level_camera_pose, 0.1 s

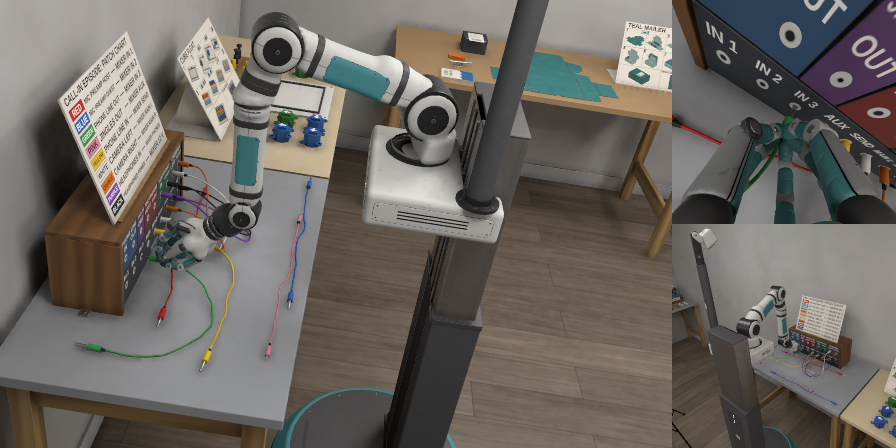R -273 1101 1449, -74 67 7, 29 23 93, 7, tips 0 -11 145, 10 -3 145, 6 8 145, -6 11 146, -11 -6 146. Camera 1169, 7 55 83, 99 -13 0
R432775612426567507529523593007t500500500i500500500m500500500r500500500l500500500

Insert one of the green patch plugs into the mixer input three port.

R432775612427568507529523593000t500503498i495502497m497496497r503493496l507504496
